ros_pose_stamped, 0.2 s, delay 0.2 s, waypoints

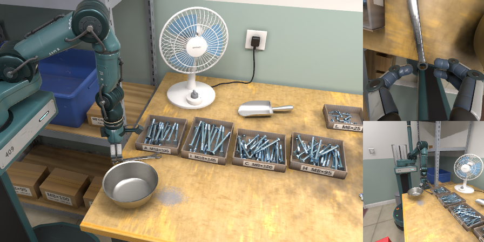R 315 212 32, 1 -4 -100, 35 -94 5, 31, tips 0 -23 109, 10 22 110, -10 22 109. Camera 716 -532 802, -19 77 -61, 97 24 0
pose: {position: {x: 0.3147, y: 0.2116, z: 0.0321}, orientation: {x: 0.984, y: 0.175, z: 0.003, w: 0.023}}
gripper: {position: 0.0308}
thumb: {thumb_x: 0.0000, thumb_y: -0.0233, thumb_z: 0.1086}
index: {index_x: 0.0097, index_y: 0.0218, index_z: 0.1096}
middle: {middle_x: -0.0097, middle_y: 0.0219, middle_z: 0.1090}

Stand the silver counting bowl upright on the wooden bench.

pose: {position: {x: 0.3243, y: 0.1933, z: 0.0971}, orientation: {x: 0.986, y: 0.157, z: 0.049, w: 0.028}}
gripper: {position: 0.0296}
thumb: {thumb_x: 0.0000, thumb_y: -0.0232, thumb_z: 0.1086}
index: {index_x: 0.0097, index_y: 0.0219, index_z: 0.1095}
middle: {middle_x: -0.0097, middle_y: 0.0217, middle_z: 0.1091}
